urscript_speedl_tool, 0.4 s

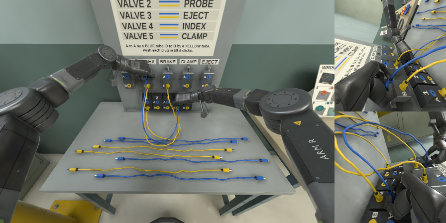R 63 463 592, -22 78 59, -97 -21 -9, 3, tips 19 34 106, 18 58 108, 6 46 63, -10 43 56, -22 42 51. L -104 298 599, 20 79 58, -98 21 5, 3, tips 19 -34 105, 20 -59 107, 7 -45 62, -10 -43 55, -22 -42 50. Base. Head 0 38. Camera 562, 0 66 75, 100 0 0

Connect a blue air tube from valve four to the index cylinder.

speedl(in_tool([0.015, 0.000, -0.011, 0.00, 0.00, 0.00]), a=5) # right
rq_move(233) # right
set_thumb([0.002, -0.011, 0.003]) # right
set_index([-0.001, 0.013, -0.001]) # right
set_middle([0.000, 0.000, 0.000]) # right
set_ring([0.000, 0.000, 0.000]) # right
set_little([0.000, 0.000, 0.000]) # right
speedl(in_tool([0.016, 0.000, -0.012, 0.00, 0.00, 0.00]), a=5) # left
rq_move(238) # left
set_thumb([-0.001, 0.004, 0.000]) # left
set_index([0.000, -0.008, 0.000]) # left
set_middle([0.000, 0.000, 0.000]) # left
set_ring([0.000, 0.000, 0.000]) # left
set_little([0.000, 0.000, 0.000]) # left
set_base([0.001, 0.000, 0.000])
set_head([0.00, 0.00])
